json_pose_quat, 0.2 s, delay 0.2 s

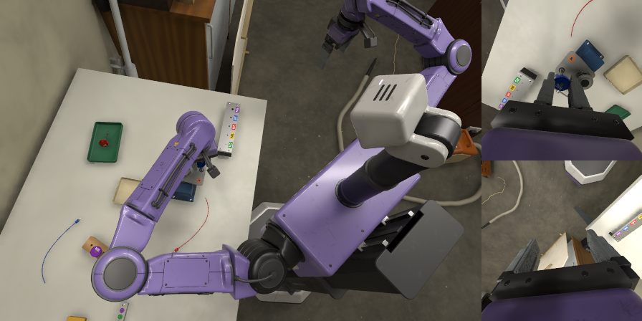R 367 -336 269, 0 0 -100, 0 100 0, 94. L 394 167 129, 0 0 -100, 37 93 0, 29. Base. Camera 110 334 949, 24 -30 -92, -66 -75 7
{"right": {"position": [0.367, -0.336, 0.269], "rotation": [0.000, 0.000, -1.000, 0.000], "gripper": 0.094}, "left": {"position": [0.394, 0.167, 0.129], "rotation": [0.001, -0.189, -0.982, -0.001], "gripper": 0.029}, "base": [0.000, 0.000, 0.000]}

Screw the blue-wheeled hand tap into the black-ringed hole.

{"right": {"position": [0.367, -0.337, 0.269]}, "left": {"rotation": [0.000, -0.663, -0.749, -0.002], "gripper": 0.023}}
